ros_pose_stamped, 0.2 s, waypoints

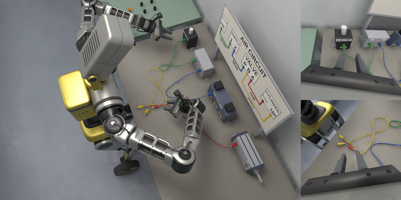R 323 -119 91, -47 53 -71, 75 66 0, 30. L 487 255 139, 75 -27 -60, -33 -94 0, 30. Base. Camera 102 -599 1364, 11 39 -91, 94 -35 -4
right_pose: {position: {x: 0.3229, y: -0.1186, z: 0.0912}, orientation: {x: -0.382, y: -0.841, z: -0.156, w: 0.350}}
right_gripper: {position: 0.0296}
left_pose: {position: {x: 0.4868, y: 0.2548, z: 0.1386}, orientation: {x: 0.881, y: -0.151, z: 0.441, w: 0.077}}
left_gripper: {position: 0.0296}
base: {forward: 0.0000, left: 0.0000, turn_left: 0.000}

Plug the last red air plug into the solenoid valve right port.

right_pose: {position: {x: 0.3090, y: -0.0991, z: 0.0792}, orientation: {x: -0.319, y: -0.865, z: -0.130, w: 0.364}}
left_pose: {position: {x: 0.4869, y: 0.2549, z: 0.1386}, orientation: {x: 0.881, y: -0.151, z: 0.441, w: 0.077}}
